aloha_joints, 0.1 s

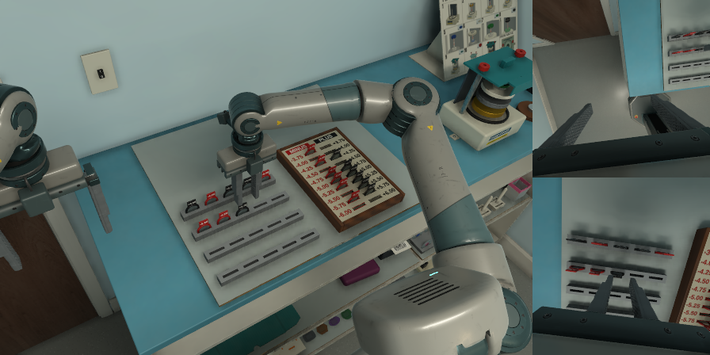R joints 110 24 -100 95 -72 87 -110, 607 -81 93, -1 -1 -100, -1 -100 1, 36. L joints 151 45 -122 97 -49 101 -136, 502 320 327, 0 0 -100, 0 -100 0, 128. Torso joints 618. Base. Camera 21 271 917, 55 -38 -74, -52 -85 5
[2.630, 0.791, -2.132, 1.691, -0.863, 1.760, -2.381, 1.00, 1.911, 0.417, -1.745, 1.655, -1.263, 1.522, -1.927, 0.28, 0.618, 0.000, 0.000, 0.000]

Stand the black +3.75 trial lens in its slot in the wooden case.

[2.630, 0.792, -2.132, 1.691, -0.863, 1.760, -2.381, 1.00, 1.905, 0.396, -1.740, 1.640, -1.268, 1.516, -1.919, 0.28, 0.618, 0.000, 0.000, 0.000]
